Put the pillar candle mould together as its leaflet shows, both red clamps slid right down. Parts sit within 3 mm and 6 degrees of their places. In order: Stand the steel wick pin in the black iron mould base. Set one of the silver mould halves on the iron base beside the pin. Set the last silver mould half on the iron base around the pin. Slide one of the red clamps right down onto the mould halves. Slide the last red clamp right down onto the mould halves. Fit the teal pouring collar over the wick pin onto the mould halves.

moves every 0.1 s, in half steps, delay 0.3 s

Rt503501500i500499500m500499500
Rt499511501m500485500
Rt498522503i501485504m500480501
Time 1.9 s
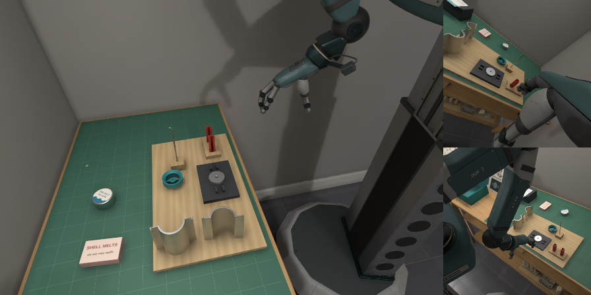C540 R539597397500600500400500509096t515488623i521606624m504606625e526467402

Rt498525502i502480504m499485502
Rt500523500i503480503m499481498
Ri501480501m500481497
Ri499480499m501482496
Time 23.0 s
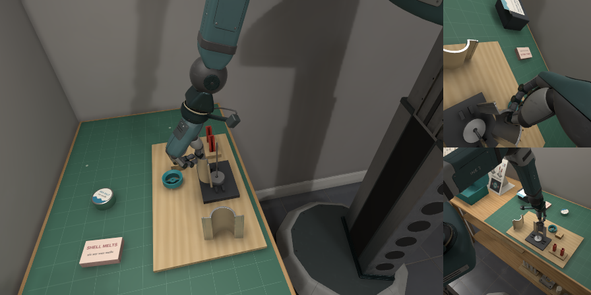C540 R477616369515596524414525455000t514528626i521540614m505540609e525477379

hold
hold
R508500501
R516500501500498502500
R522502500501496506500
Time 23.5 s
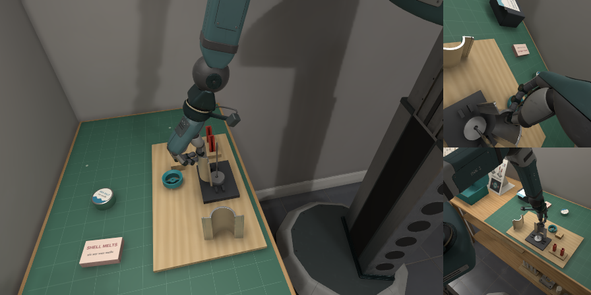C540 R477617370515596524414525456000t514528626i521540614m505540609e525477379

R525504502
R518510501500498502500
R511512502
R504514501
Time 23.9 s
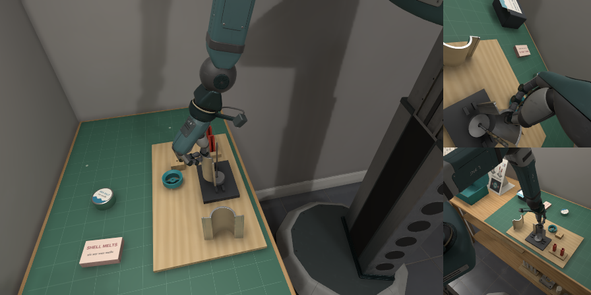C540 R480617370512596525414523454000t514528626i521540614m505540609e525476379

R500512500
R500512500
R500514500
R500512502
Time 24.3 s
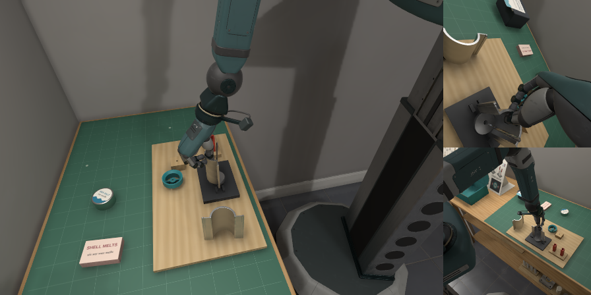C540 R482620370512596525414523454000t514528626i521540614m505540609e525478379

R500508502500500502500
hold
hold
hold
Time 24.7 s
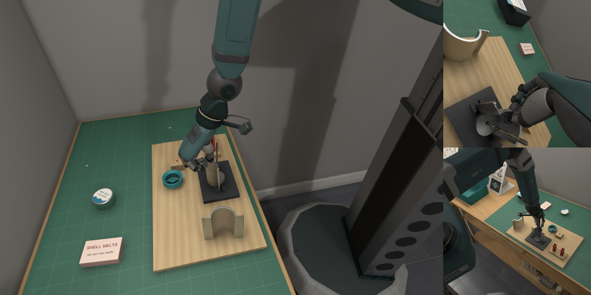C540 R482622370512596525414523454000t514528626i521540614m505540609e524480379

Rt499497499i501503503m499503504
Rt501492499m499505505
Rt503493499i501504504m499506506
Rt503490499i501503503m499503503
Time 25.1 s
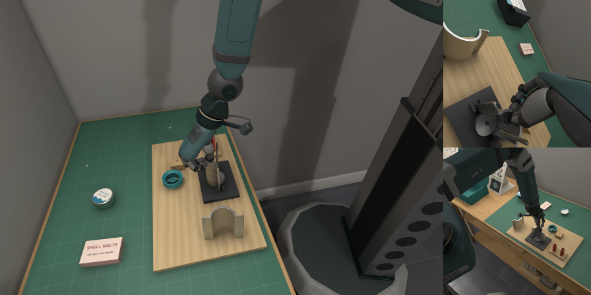C540 R482622370511596525414522454000t514527626i520540614m505539609e524480379

Rt500490499m500500501
Rt498497499i500502502m500498499
Rt498502500i500502502
Rt498505500
